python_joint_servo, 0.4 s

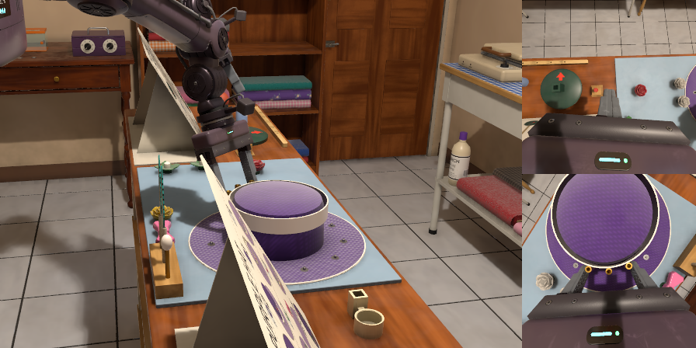R joints 91 11 -117 79 -71 -15 18, 556 -107 83, 30 -24 -92, -62 -78 0, 77. L joints 97 65 -108 110 -58 -23 -45, 547 292 182, 50 5 -87, 9 -100 0, 0. Torso joints 773. Base. Camera 587 -1229 546, 1 93 -36, 100 0 2
right.servo_j([1.593, 0.197, -2.046, 1.376, -1.233, -0.266, 0.309])
right.gripper.move(0.077)
left.servo_j([1.699, 1.132, -1.880, 1.915, -1.010, -0.397, -0.780])
left.gripper.move(0.000)
torso.move(0.773)
base.move(0.000, 0.000, 0.000)

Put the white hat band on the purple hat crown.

right.servo_j([1.486, 0.177, -2.052, 1.286, -1.171, -0.330, 0.257])
right.gripper.move(0.068)
left.servo_j([1.696, 1.133, -1.881, 1.914, -1.005, -0.399, -0.782])
left.gripper.move(0.001)
torso.move(0.775)
